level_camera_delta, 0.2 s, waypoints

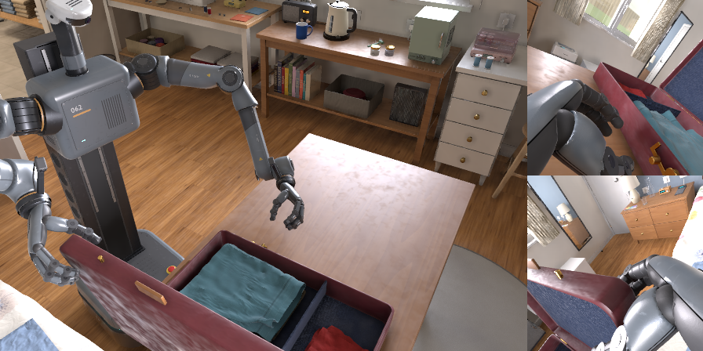R -366 653 583, 86 49 -15, -25 14 -96, 66, tips 17 6 124, 27 88 125, 6 88 124, -16 89 121. L 38 971 1010, -50 35 -80, -83 9 55, 36, tips 17 -21 123, 26 -73 124, 6 -73 124, -15 -73 121. Base. Camera 1054, -1 62 79, 100 2 0

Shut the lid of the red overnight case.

R509497513496500502501t500500500i500500500r500500500 L500500500500500500499t500500500i500500500m500500500r500500500 B500500500
